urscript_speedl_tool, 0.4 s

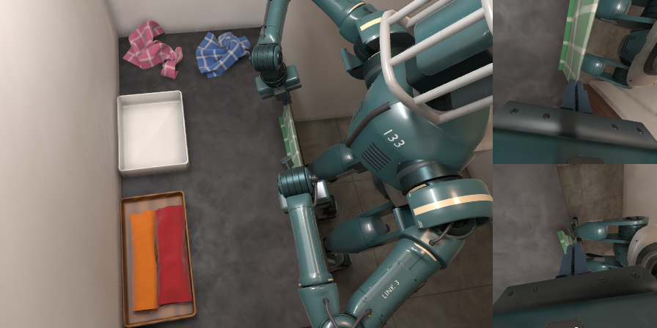R 171 916 627, 38 92 7, 91 -39 14, 2. L 219 917 304, 36 93 6, 92 -36 15, 2. Camera 1063, 5 91 42, 100 -6 0

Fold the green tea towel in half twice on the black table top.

speedl(in_tool([-0.002, 0.013, 0.006, -0.05, 0.01, 0.00]), a=5) # right
rq_move(255) # right
speedl(in_tool([0.001, 0.011, 0.007, -0.05, 0.01, 0.00]), a=5) # left
rq_move(255) # left
